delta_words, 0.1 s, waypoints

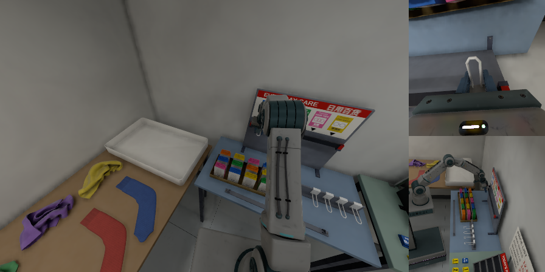R 343 596 685, 14 94 30, -90 0 43, 29. Base. Camera 817, 0 68 74, 100 0 0

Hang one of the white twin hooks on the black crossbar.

R down 1 tipaway 1 cw 1 open 13 B500500500
